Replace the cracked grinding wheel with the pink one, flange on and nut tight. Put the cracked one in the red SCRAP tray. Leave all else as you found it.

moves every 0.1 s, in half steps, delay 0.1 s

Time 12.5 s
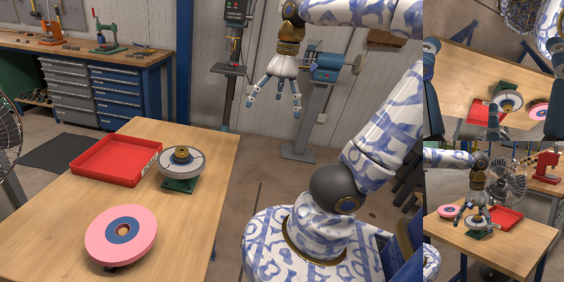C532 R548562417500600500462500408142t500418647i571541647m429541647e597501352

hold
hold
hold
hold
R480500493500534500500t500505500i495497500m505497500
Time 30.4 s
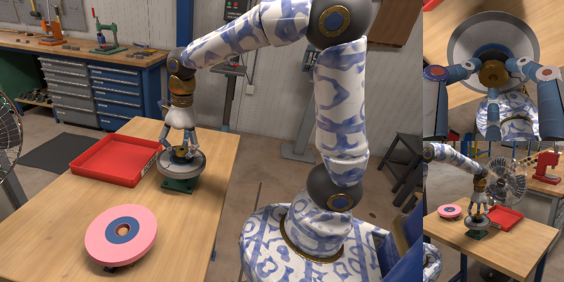C532 R480594391501600500588499548036t500474645i521513645m476513646e545501354

R500498500498386501500i470482479
R500498500498384501500i470482480m533483479
R501498502500384500500t500524488
R501498502500386500500i471482481
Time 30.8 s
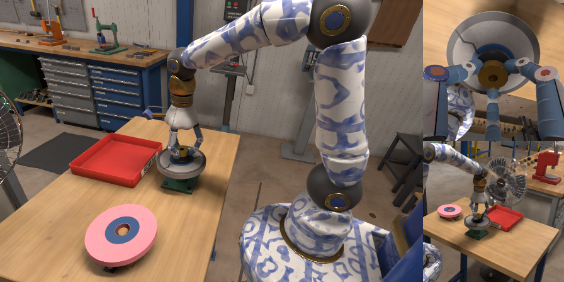C532 R480595391501600500519499598034t500475645i520513645m477512645e546501355

R501498502498384501500
R501498502498384501500
R501498502500384500500
R501498502500384500500
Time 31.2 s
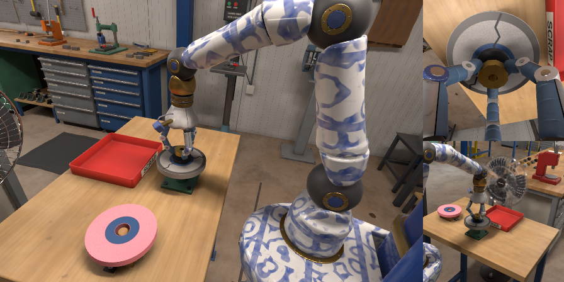C532 R480594391500600500436500577034t500475645i521513645m477512645e546501356

R501498502500386500500
R500498503500384500500
R500498503500384500500
R500498503498386501500
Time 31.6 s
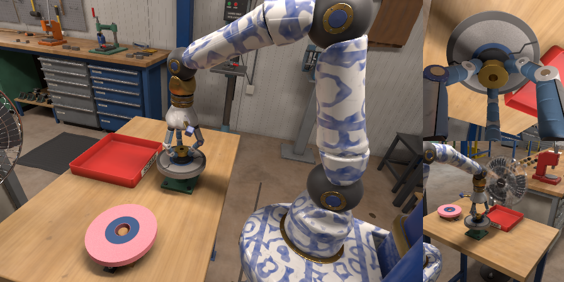C532 R480594391500600501400500499034t500475645i521512645m477512645e547500357

R500498503500384500500
R500498503500384500500
R500498503500384500500
R500498503500386500500
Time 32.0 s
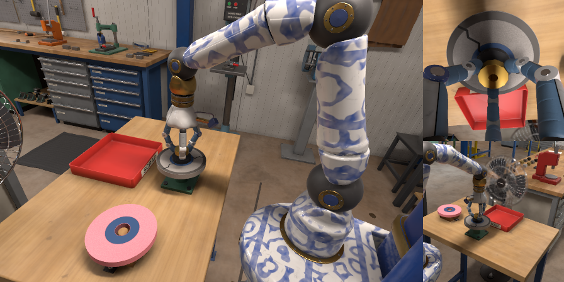C532 R480594391500600500447500415034t500475645i521513645m478512645e548500358

R498498501500384500500
R498498501500386500500
R498498501500386500500
R498498501500392500500
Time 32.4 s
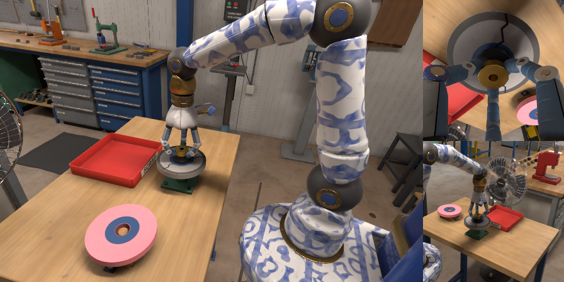C532 R480594391501600500520500402034t500475645i521513645m477512645e548501360

R498498501500432500500m533484479
hold
hold
R498498501500500500500
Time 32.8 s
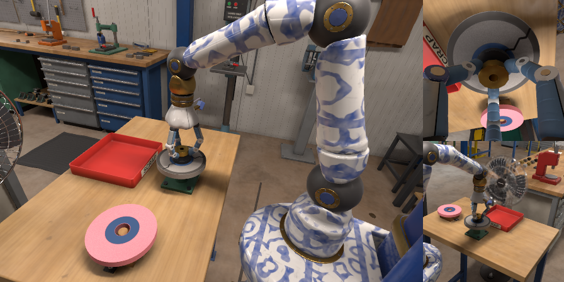C532 R480594391501600500549500413034t500475645i521513645m478513645e548501360

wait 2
Rt500518492i476486487m526487486
R500498500501504502500t500506498i491495497m510495497
R500498500501526502500t500499500i501500500m500500501
R500500500500552500500t500499500m499500500
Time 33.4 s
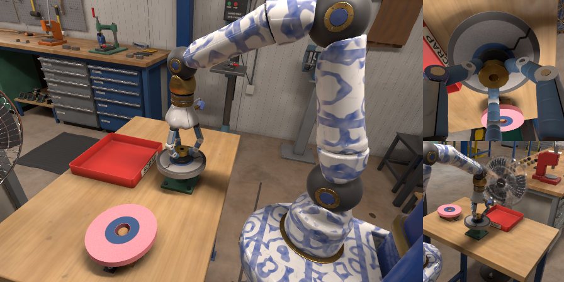C532 R480594391500600501541501409037t500474646i523513646m477514646e549500360

R500500500500580500500t500499499i501501499m499500499
R500500500500604500500t500498499m498500499
R500500500500614500500t500496500i502503500m496501500
R500500500500616500500m497501500
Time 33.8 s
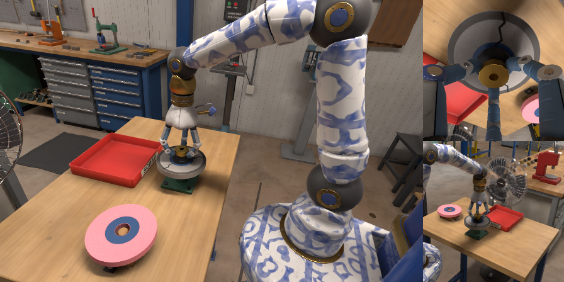C532 R480594391500600501470501405042t500471645i525514646m475515646e548500359

R500500500500614500500t500499500
R500500500500614500500i501501500
R500500500499616498500t500499500i502501500m499501500
R500498500499616498500t500497501i503501500m498501500
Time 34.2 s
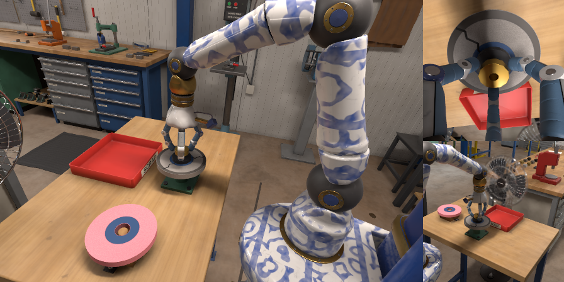C532 R480594391501600500404501473047t500469645i527516646m472516646e547500358

R500498500500616500500i503501501
R500500500500616500500m499501501
R500500500500616500500t500499501
R500500500502616499500
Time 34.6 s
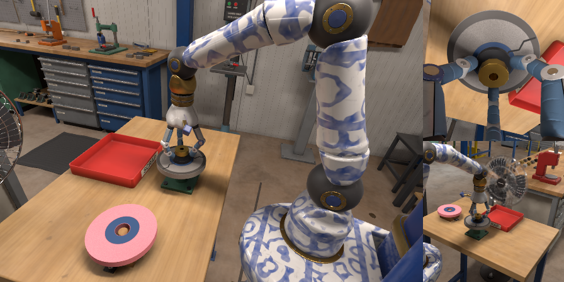C532 R480594391500600500418500558052t500467646i530517647m471517647e547500357

R500500500502616499500
R500500500500616500500
R500500500500614500500
R500500500500614500500
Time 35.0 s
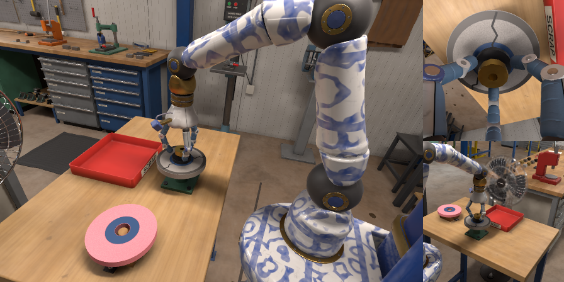C532 R480594391501600500493500600052t500467647i530517647m471517647e546501355

R500500500500614500500
R500498500500614500500
R500498500502616499500
R500500500502616499500
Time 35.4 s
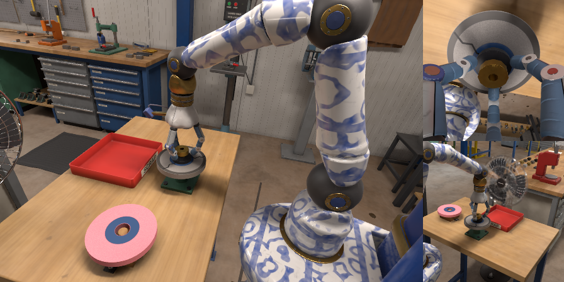C532 R480594391501600500565500576052t500467647i530517647m471517647e545501354

R500500500500614500500
R500500500500606500500
R500500500500566500500
hold
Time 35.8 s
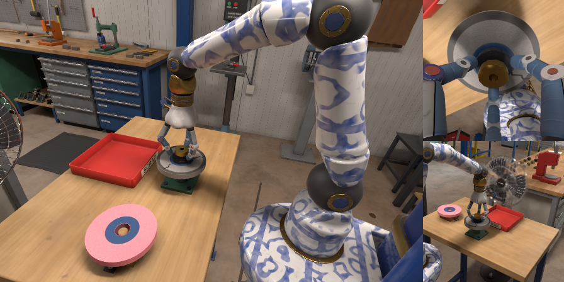C532 R480594391500600500599500513052t500467647i530517647m471517647e545501353

hold
R501498502502500499500
hold
R500500500
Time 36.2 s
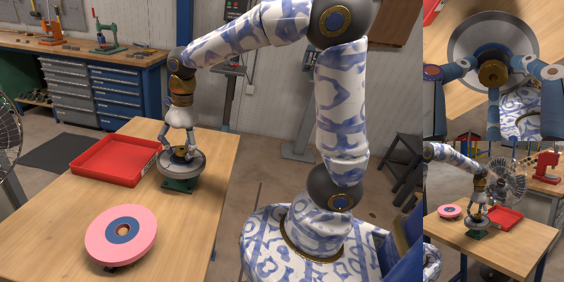C532 R480594391501600501599499512052t500467647i530517647m471517647e545501353

Rt500503500i497498500m503498500
Rt500505500i493496500m505497500
Rt500505500i494496500
Rt500505500i495497500m505497500
R500500500500496500500t500505500i496497500m505497500
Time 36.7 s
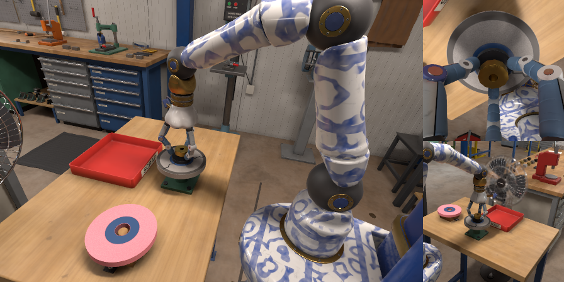C532 R480594391501600501599499512040t500472647i524514647m475515647e545501353

R500500500500476500500t500505498i494496497m507496497
R500500500498450501500t500513494i482490491m518489491
R500500500498420501500t500521490i474484484m527485484
R500498500500396500500t500519491i476485486m525487486
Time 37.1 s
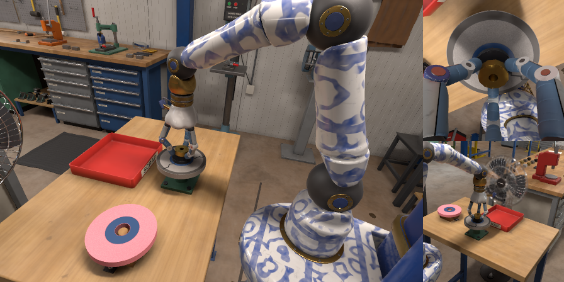C532 R480594391500600500592500539035t500474646i521513646m477512646e545501354

R500498500500386500500t500520491i475484485m528486485
R500496500498384501500t500522489i473483483m530485482
R501496502498384501500t500523489i472483482
R501498502500384500500
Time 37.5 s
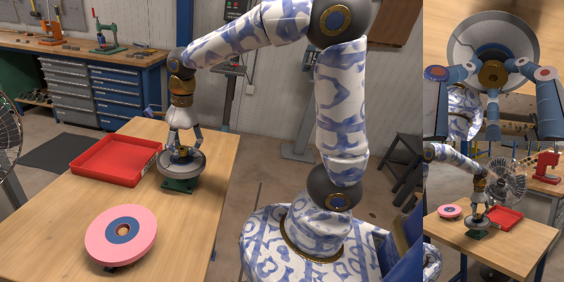C532 R480594391500600500520500598034t500475646i521512646m477512646e546501355

R500498500500384500500
R501496502498384501500
R501496502498384501500
R501498502500384500500
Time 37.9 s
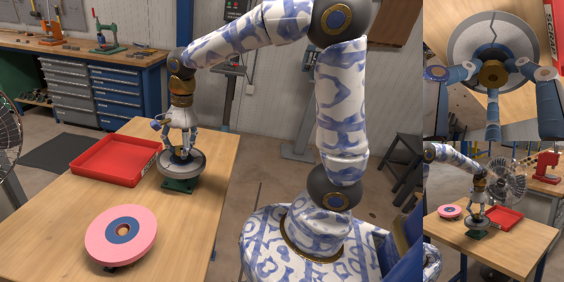C532 R480594391500600500445500584034t500475646i521512646m477512646e547501356

R501498502500384500500
R501496502500384500500t500522489i473483483m530486483
R500496503500384500500
R500498503498386501500
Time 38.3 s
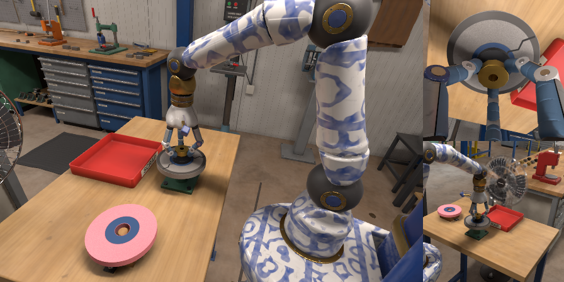C532 R480594391501600501400501499034t500475646i522512646m478512646e547500357

R500496503498384501500
R501496502500384500500
R500494500500384500500
R498494501500384500500
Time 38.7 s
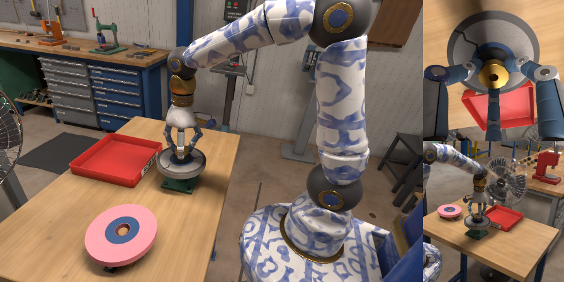C532 R480594391500600500429500429034t500475645i522512646m478513646e548501358

R498494501500384500500
R500492500501384502500
R500492500500384503500
R501492502500392500500
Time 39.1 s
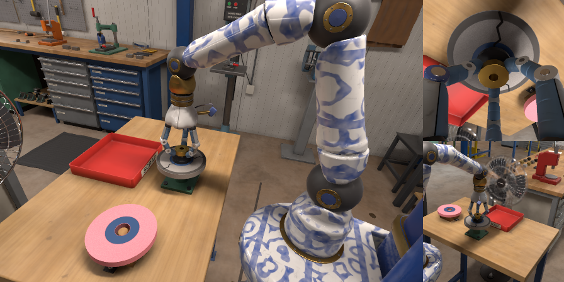C532 R480594391500600500509500400034t500475645i522512646m479513646e549500360

R498492501500432500500
hold
hold
R500492500
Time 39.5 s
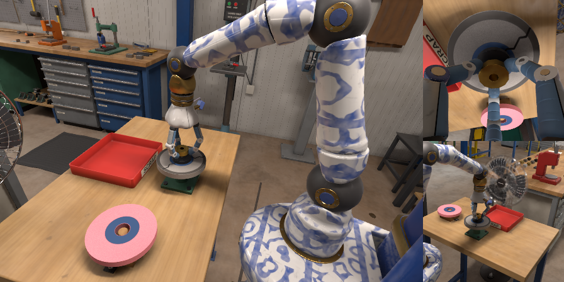C532 R480594391501600500549500413034t500475645i522512646m478513646e549501360

R500500500500500500500t500521490i471484482m528485483
hold
R500498500
hold
Rt500518492i475486486m524487486
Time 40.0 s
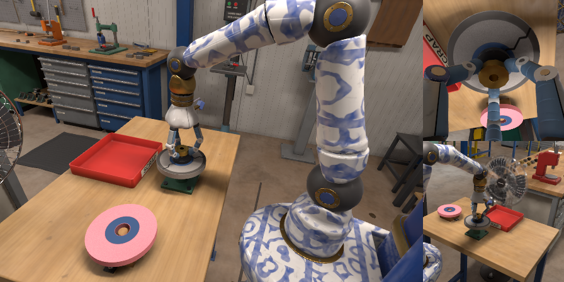C532 R480594391501600500549500413034t500475645i522512646m478513646e548501360

R500496500t500508497i489494495m511494495
R500492500500502500500t500499500i500500501m500500501
R500492500501520502500t500499500i501500500m499501500
R500494500501544502500t500499500i501501500m499501500
R500498500500572500500t500498500i501501499m499500499
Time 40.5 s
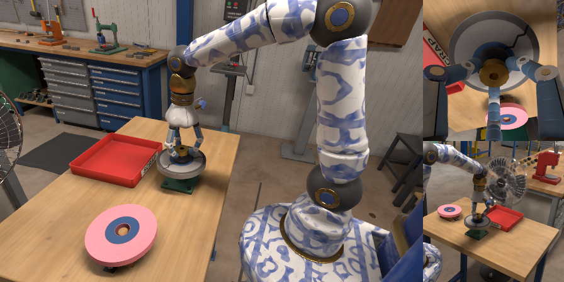C532 R480593391500600500534500406040t500473646i525513647m476515647e549500360

R500500500499596498500t500496499i503503499m496501499
R500500500499608498500t500494500i505504499m495502499
R500500500502610499500i504503500m495502500
R500500500502610499500t500497501
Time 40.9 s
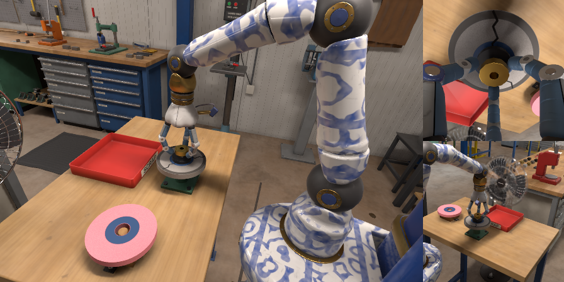C532 R480593391500600500458501409050t500467646i529517646m472517646e548500359

R500500500500612500500
R500500500500610500500
R500500500500610500500
R500500500500610500500
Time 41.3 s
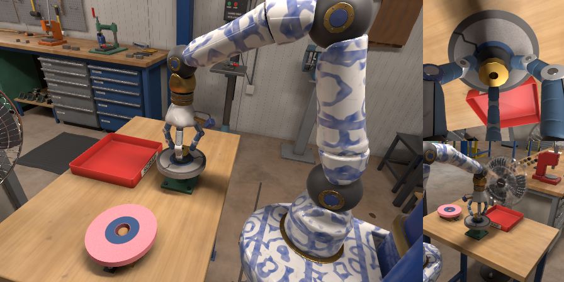C532 R480593391500600500404500473052t500466646i529517646m471517646e548500357

R500500500500610500500
R500500500500610500500
R500500500500612500500
R500500500500612500500
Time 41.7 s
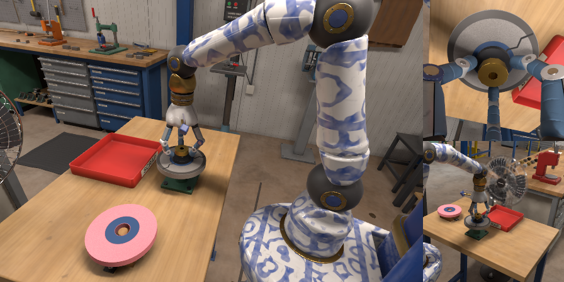C532 R480593391500600500416500554052t500466646i529517646m471517646e547500356

R500500500500610500500
R501500502500610500500
R500500500500610500500
R500500500500610500500
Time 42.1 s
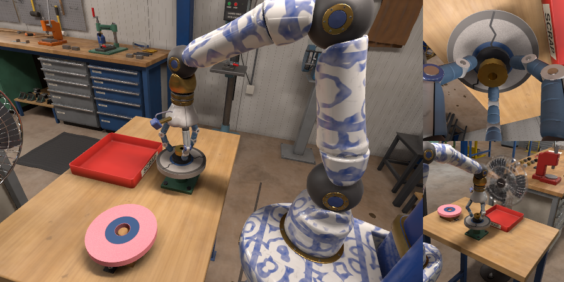C532 R480593391500600500484500599052t500466646i529517646m471517646e546500355

R500500500500612500500
R502500499500610500500
R500500500502610499500
R500500500502612499500
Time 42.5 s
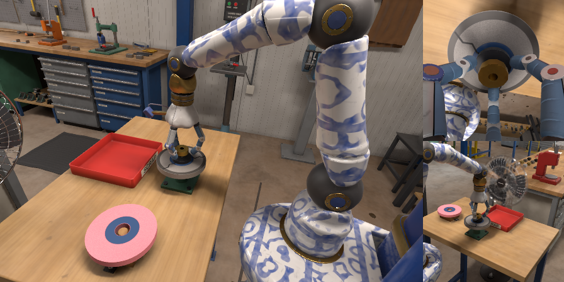C532 R480594391500600501564499577052t500466646i529517646m471517646e546500354

R500500500500612500500
R500500500500610500500
R500500500500608500500
R500500500500572500500
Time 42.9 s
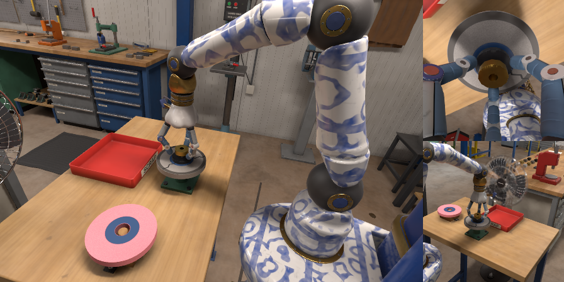C532 R480594391500600500600500503052t500466646i529517646m471517646e545501353

R500498500500528500500
R500500500
hold
Rt500501500i499499500m501499500
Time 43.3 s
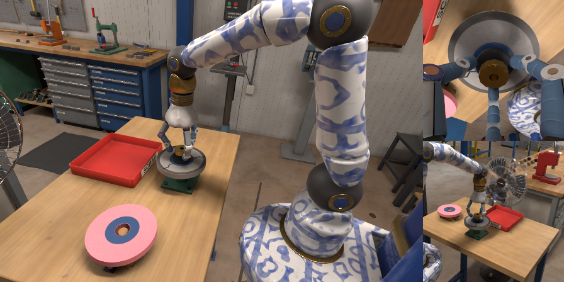C532 R480594391500600500600500490052t500466646i529517646m471517646e545501353

Rt500507500i494496500m506497500
Rt500506500i495497500m505497500
Rt500509497i488493496m512493496
R500498500500498500500t500502500i498499500m501499500
R500498500500480500500t500499500
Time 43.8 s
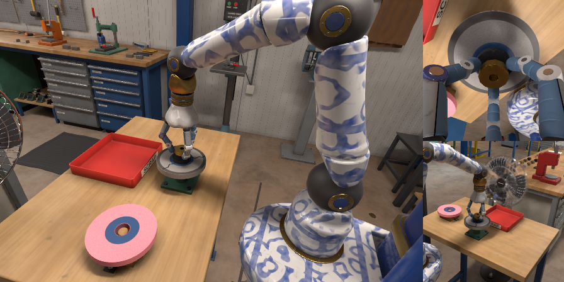C532 R480594391500600500600500491038t500473645i523513646m476514646e545501353

R500498500500456500500t500510497i487493495m513492495
R500500500500426500500t500521491i474485485m527485485
R500500500500400500500t500527486i467480477m534482478
R500498500500388500500i469481479
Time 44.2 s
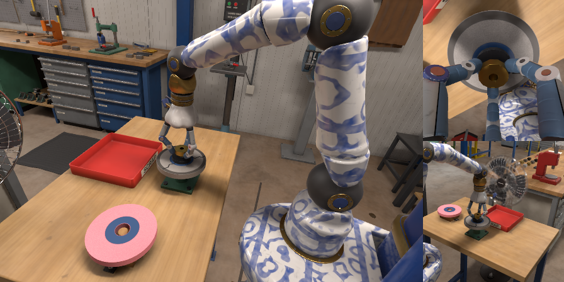C532 R480594391501600500594499534035t500475645i521513645m477512645e545501354

R500498500498386501500t500525487
R501498502498384501500
R501498502500384500500i470480479
R501498502500384500500
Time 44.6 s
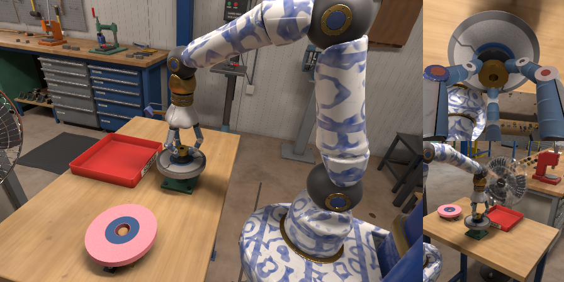C532 R480594391501600500524499597034t500475645i521513645m478512645e546500355

R501498502500384500500
R501498502498386501500
R500498503498384501500
R498498501500384500500
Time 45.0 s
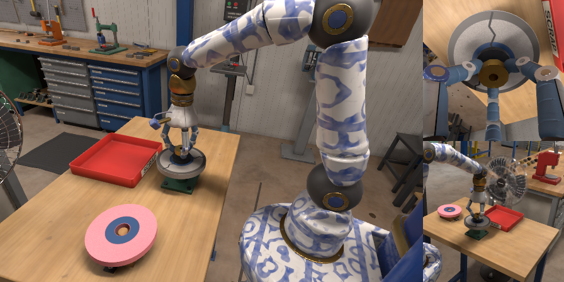C532 R480594391500600500440500580034t500475645i522512645m478512645e547500356

R498498501500384500500
R498498501500384500500
R498498501500384500500
R500498503498384501500
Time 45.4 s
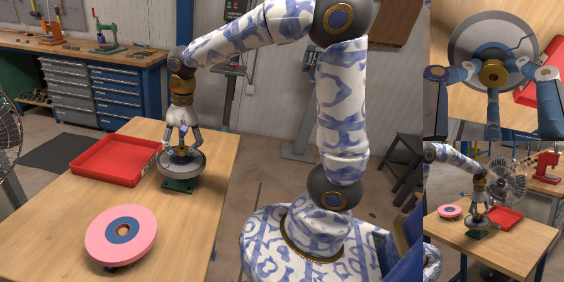C532 R480594391500600501401500515034t500475645i522512645m478512645e547500357

R500498503498384501500
R500498500500384500500
R500496500500384500500
R498496501500384500500
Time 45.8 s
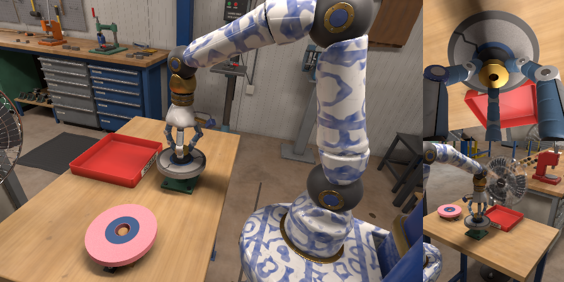C532 R480594391500600500426500433034t500475645i522512645m478512645e548500358

R498496501500384500500
R500494500500384500500
R500494500498386501500
R500494500498384501500
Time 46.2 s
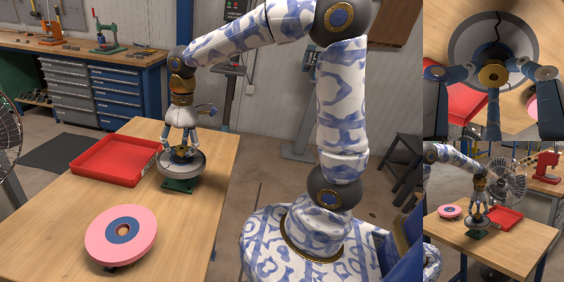C532 R480593391501600500516500401034t500475645i522512645m478512645e549500360

R500492500500388500500
R500492500501426502500
R500494500501470502500
R501498502500494500500
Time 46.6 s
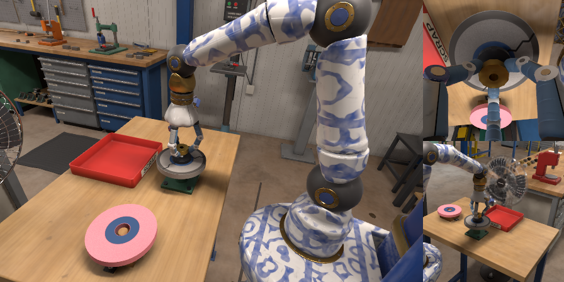C532 R480592391500600501566500425034t500475645i522512645m479513645e549500360

R500500500i468482479m531482480
hold
R502492499
R502480499
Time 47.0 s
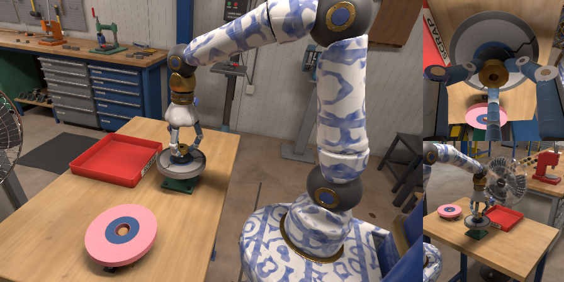C532 R480592391500600501566500425034t500475645i522513645m478512645e549500360

R503472488500514500500
R507470472500530500500
R512482446499550498500
R517500420499568498500
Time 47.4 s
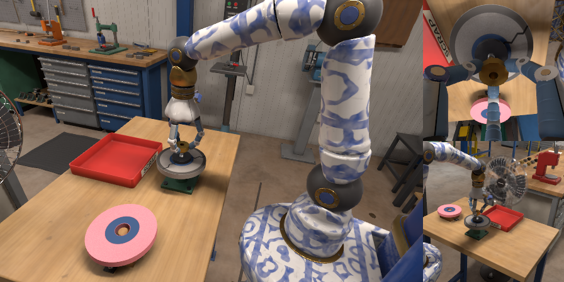C532 R481587387500600501553500415034t500475645i522513645m478512645e553499356

R519520408500576500500
R522536406500578500500
R521550412499576498500
R519560418499576498500
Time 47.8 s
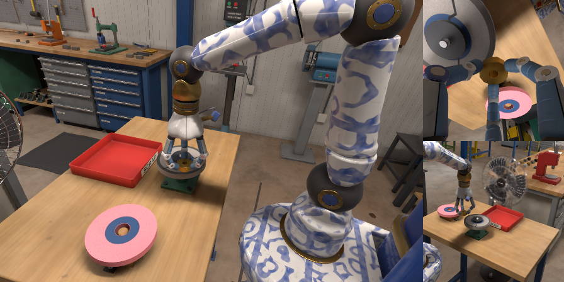C532 R485593366500600501499501400034t500475645i522513645m478512645e558497349

R517570430500578500500
R514580442500578500500
R510580460499564498500
R506574478499548498500
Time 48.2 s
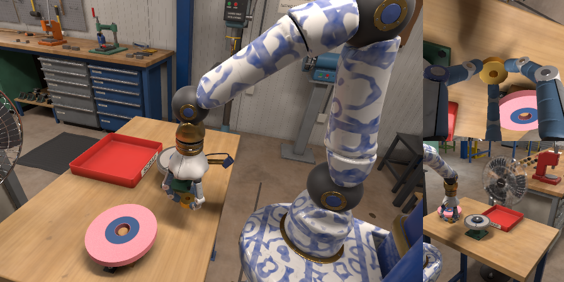C532 R488610352501600501445501417034t500475645i522513645m478512645e552499350

R503554490498528501500
R502534496
R502516499
hold
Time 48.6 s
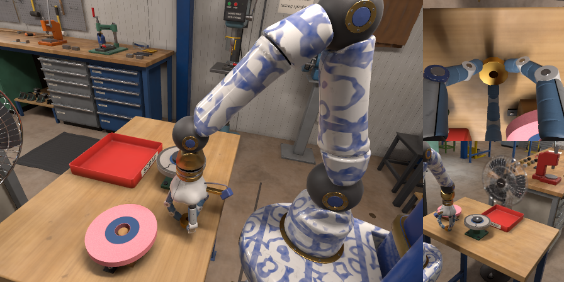C532 R489619349500600500431500427034t500476645i521513645m478512645e547500351

hold
R498500501500500500500
hold
hold
